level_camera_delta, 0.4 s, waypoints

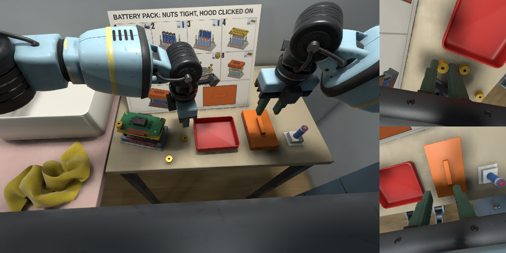R 209 372 289, 0 100 1, 100 0 6, 36. L -15 454 310, 0 100 1, 21 1 -98, 18. Base. Head -3 58. Camera 1297, 0 84 54, 100 0 0

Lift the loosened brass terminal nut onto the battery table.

R500500500 L500525500500515500494 B500500500 E500500
